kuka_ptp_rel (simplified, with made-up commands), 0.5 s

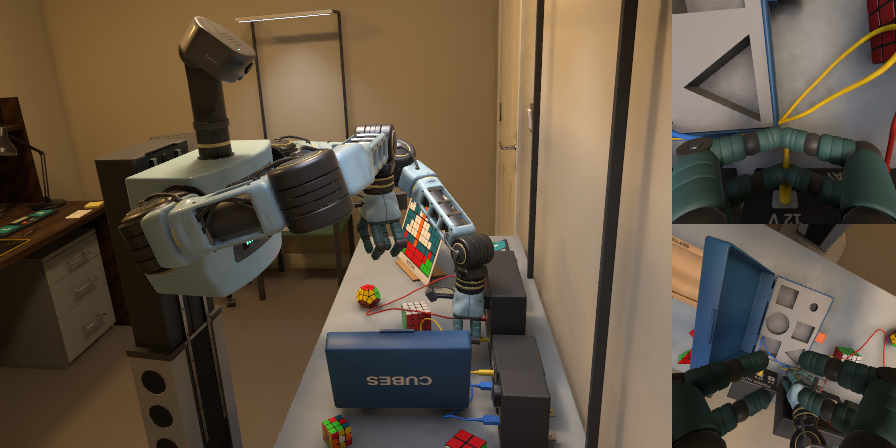R joints 107 11 -91 104 -73 89 151, 343 43 291, 0 -1 -100, -52 86 -1, 23, tips 19 -20 109, 19 19 109, -19 20 109, -19 -20 109. L joints 85 35 -116 83 -87 64 143, 485 188 34, -7 -1 -100, -10 99 0, 0, tips 19 3 108, 19 -7 109, -19 -5 108, -19 9 108. Torso joints 721. Base. Camera 577 -913 701, -30 90 -32, 95 29 -8

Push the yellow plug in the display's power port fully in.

R: PTP_REL {A1 0.20, A2 0.08, A3 0.15, A4 0.61, A5 0.07, A6 -0.02, A7 0.55}
R: GRIP(22.6)
L: PTP_REL {A1 0.66, A2 1.65, A3 -0.55, A4 3.92, A5 -1.41, A6 -0.43, A7 2.50}
SET_base({forward 0.6, left 0.0, turn_left -0.05})
